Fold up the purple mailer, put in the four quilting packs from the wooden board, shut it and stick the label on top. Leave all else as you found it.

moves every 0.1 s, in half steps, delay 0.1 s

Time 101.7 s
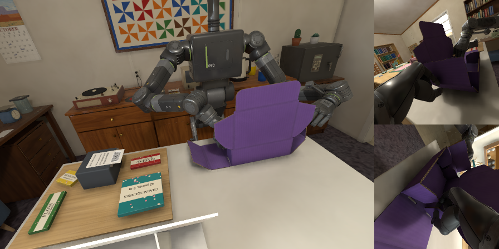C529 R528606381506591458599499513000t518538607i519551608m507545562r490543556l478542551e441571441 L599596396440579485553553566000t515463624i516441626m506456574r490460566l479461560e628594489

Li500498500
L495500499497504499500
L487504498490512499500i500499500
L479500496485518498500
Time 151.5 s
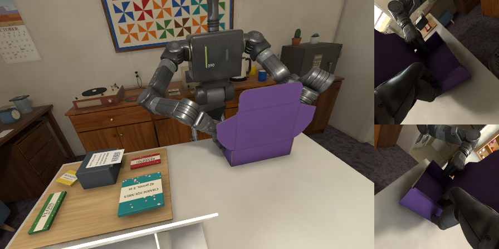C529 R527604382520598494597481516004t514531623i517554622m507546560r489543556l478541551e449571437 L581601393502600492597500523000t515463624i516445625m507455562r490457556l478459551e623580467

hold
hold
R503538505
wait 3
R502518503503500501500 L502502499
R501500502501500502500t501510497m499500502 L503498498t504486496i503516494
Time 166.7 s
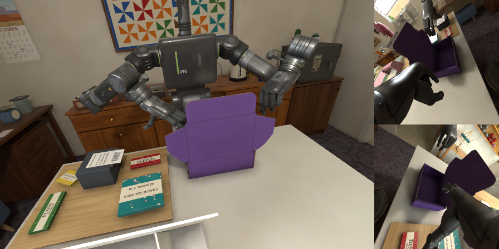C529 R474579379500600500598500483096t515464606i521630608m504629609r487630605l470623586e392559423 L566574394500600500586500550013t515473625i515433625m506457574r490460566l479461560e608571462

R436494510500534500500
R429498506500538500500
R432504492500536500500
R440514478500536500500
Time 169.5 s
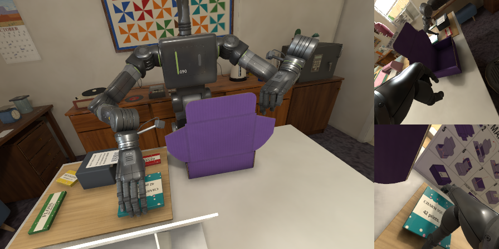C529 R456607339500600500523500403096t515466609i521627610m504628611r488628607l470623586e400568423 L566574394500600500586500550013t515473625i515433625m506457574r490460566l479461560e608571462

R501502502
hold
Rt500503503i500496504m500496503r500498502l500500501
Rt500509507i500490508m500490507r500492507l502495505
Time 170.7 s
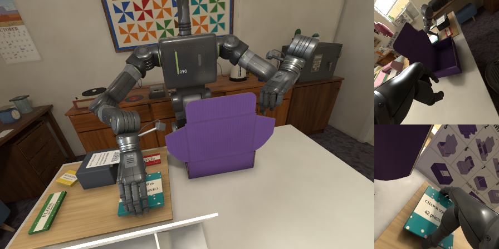C529 R456607339500600500523500403096t516475616i521615619m504615620r488614618l472608600e400568423 L566574395500600500586500550013t515473625i515433625m506457574r490460566l479461560e608571462

Ri500489505m500494503r500494502l500497502
Rt497509503i500488505r500493502
Ri500488505
hold
R499490505500498500500
R497470511500496500500
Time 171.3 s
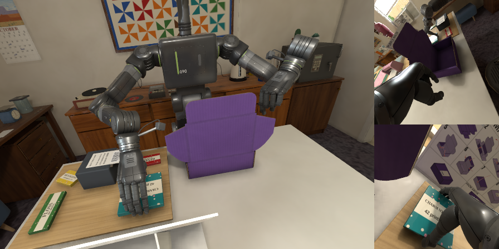C529 R456607339500600500523500403096t516477617i521615619m504614621r487613618l472605602e400568423 L566574394500600500587500550013t515473625i515433625m506457574r490460566l479461560e608571462

R498458532500488500500
R499460561500474500500t496509503r501495502
R504468584500464500500
R510468590500460500500e447480532
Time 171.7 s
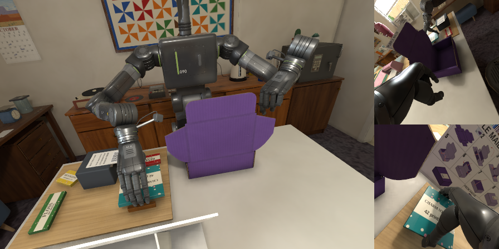C529 R456602345500600500531500405096t516477617i521615619m504614621r487613618l472605602e395566425 L566574394500600500587500550013t515473625i515433625m506457574r490460566l479461560e608571462

R519466586502460499500t497509503i500490504r500493502e457478526
R529466583502460499500e469480519
R537462581502460499500
R541462580500460500500
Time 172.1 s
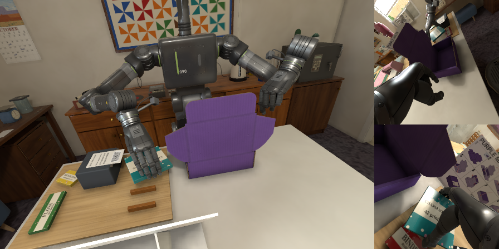C529 R460594364500600499559500419096t515477617i521615620m504613621r487613618l472605602e385562431 L566574394500600500586500550013t515473625i515433625m506457574r490460566l479461560e608571462

R545460575500460500500
R551462572502460499500
R557462568502460499500
R564464564502460499500
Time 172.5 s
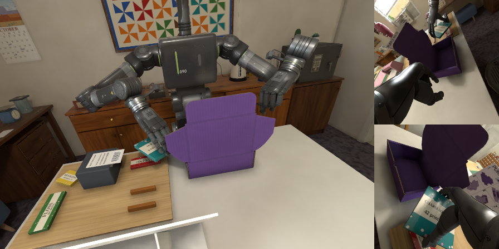C529 R470587379500600499579500438096t515477617i521615620m504613621r487613618l472605602e386560430 L566574394500600500586500550013t515473625i515433625m506457574r490460566l479461560e608571462

R568464559500460500500t497508503
R573468552500460500500
R578474544500460500500
R583480534500460500500
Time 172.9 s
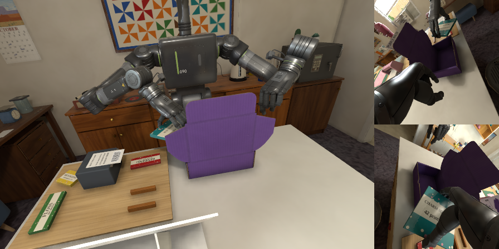C529 R484581390500600499593500463096t515476617i521614620m504613621r487612618l472605602e395561422 L566574394500600500587500550013t515473625i515433625m506457574r490460566l479461560e608571462

R587492520500462500500t497509503i500492503m501496501r501493502
R591502504500462500500
R585516486502462499500
R573526470500462500500
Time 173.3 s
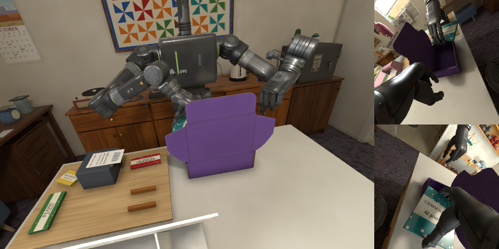C529 R502581392500600500599500490096t515476617i521614620m504613621r488612618l472605602e412562413 L566574394500600500586500550013t515473625i515433625m506457574r490460566l479461560e608571462

R559532462499464498500
R544532461499468498500
R527524472499478498500
R511510487
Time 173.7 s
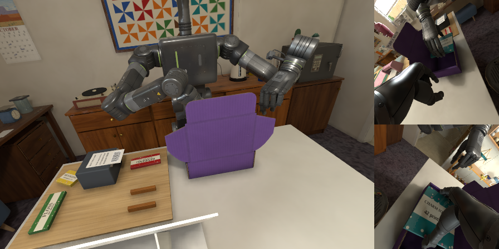C529 R514587385500600500599500514096t515476617i521614620m504613621r488612618l472605602e425563410 L566574394500600500587500550013t515473625i515433625m506457574r490460566l479461560e608571462

hold
R497496502
hold
hold
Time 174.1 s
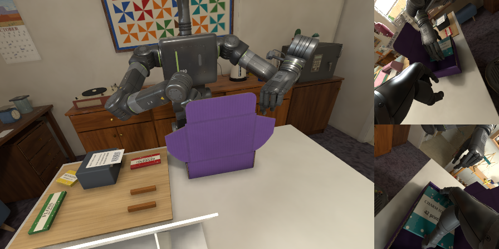C529 R514588384500600500599500516096t515476617i521614620m504613621r488612618l472605602e425563410 L566574395500600500587500550013t515473625i515433625m506457574r490460566l479461560e608571462

Rt497508502i499493502r500493503
R497498499
hold
R496498500t497506502i500492504r500489503
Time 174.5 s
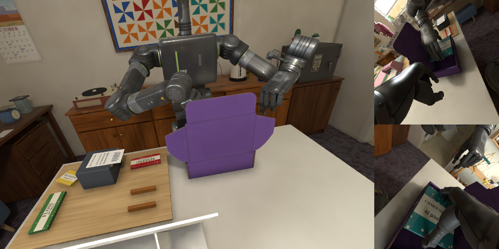C529 R514588383500600500599500516096t515477617i521615619m504614621r487613619l472605602e425563410 L566574394500600500586500550013t515473625i515433625m506457574r490460566l479461560e608571462

hold
hold
Ri500492503r501491503
R499500498
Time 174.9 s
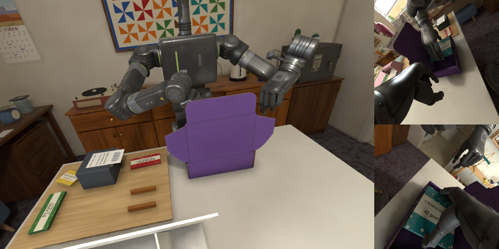C529 R514588383500600500599500516096t515476617i521615620m504613621r487612619l472605602e425563410 L566574394500600500586500550013t515473625i515433625m506457574r490460566l479461560e608571462

R503514489500498500500
R506530480500496500500
R505548481
R501554490
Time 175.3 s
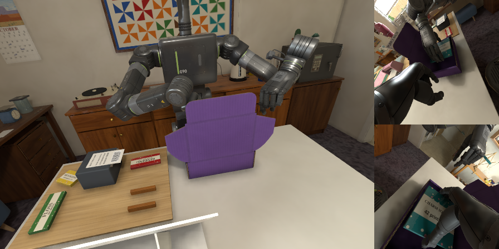C529 R515591381500600500599500517096t515476617i521615620m504613621r488612619l472605602e427564410 L566574395500600500586500550013t515473625i515433625m506457574r490460566l479461560e608571462

R499558498
R498554501
R497546499
R497540499
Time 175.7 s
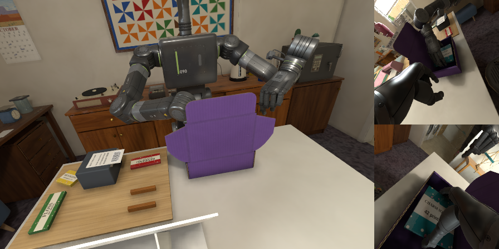C529 R515604379500600500598500518096t515476617i521615620m504613621r488612619l472605602e428570412 L566574395500600500587500550013t515473625i515433625m506457574r490460566l479461560e608571462

R499530498
R498524501
R498518501
R498516501t500505502i500495502m500497500r500493502
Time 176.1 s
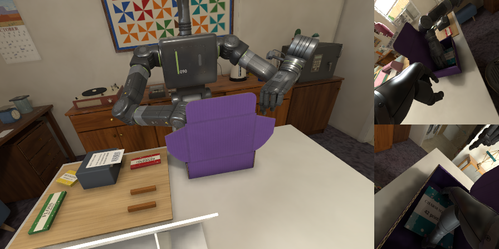C529 R515611379500600500598500518096t515476617i521615620m504613621r488612619l472605602e428572414 L566574394500600500586500550013t515473625i515433625m506457574r490460566l479461560e608571462

R498508501t498502501i500498501m500499500r500498501
Rt499500500i500501500m500501500r500501500
Rt498499499i500501499m500502500r500501499l500501499
Rt499498499i500501499m500502499r500501499l500503498
